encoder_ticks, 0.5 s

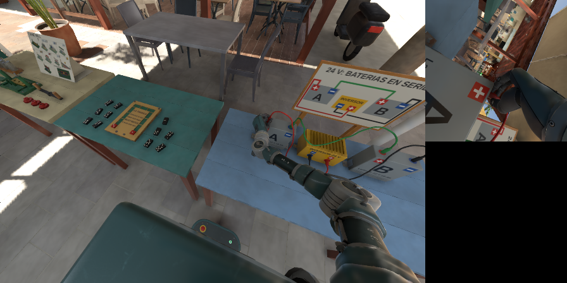R joints 53 22 -91 70 -50 -51 37, 716 -56 951, 87 -48 -7, 49 87 6, 9, tips 12 32 124, 24 57 126, 5 55 125, -11 43 56, -22 42 51. Torso joints 814. Base. Head 22 57. Camera 116 25 1523, 51 21 -83, 38 -93 0
2646,2304,1013,2846,1481,1471,2472,9,12,32,124,24,57,126,5,55,125,-11,43,56,-22,42,51,814,0,0,2048,2299,2691

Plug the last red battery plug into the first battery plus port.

2651,2321,1001,2910,1522,1437,2427,21,13,25,124,24,66,126,5,64,125,-11,42,57,-22,41,52,813,0,0,2048,2299,2691
